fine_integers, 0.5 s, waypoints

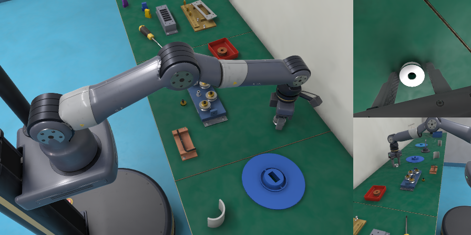R 730 -78 15, 0 0 -100, -52 -86 0, 51. Base. Camera 290 -576 844, 11 60 -79, 95 -30 -10
72984,-7802,1480,-30227,8419,31,5118,0,0,0

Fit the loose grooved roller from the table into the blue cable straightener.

72965,-7733,1411,-30228,8415,34,3923,-15,16,0
